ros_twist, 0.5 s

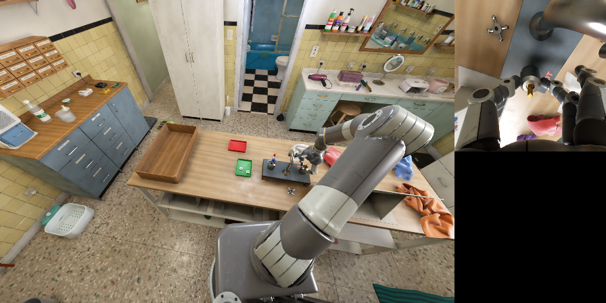R 512 -370 121, 0 0 -100, 99 11 0, 35, tips 0 -30 175, 30 95 177, 0 28 178, -30 97 175. Base. Camera 17 151 925, 63 -4 -77, -7 -100 0

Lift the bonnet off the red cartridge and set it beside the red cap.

twist: {linear: {x: 0.000, y: 0.001, z: 0.043}, angular: {x: 0.00, y: 0.00, z: 0.00}}
gripper: {position: 0.021}
thumb: {thumb_x: 0.000, thumb_y: 0.000, thumb_z: 0.000}
index: {index_x: 0.000, index_y: 0.000, index_z: 0.000}
middle: {middle_x: 0.000, middle_y: 0.000, middle_z: 0.000}
ring: {ring_x: 0.000, ring_y: -0.003, ring_z: 0.002}
cmd_vel: {linear: {x: 0.000, y: 0.000}, angular: {z: 0.000}}
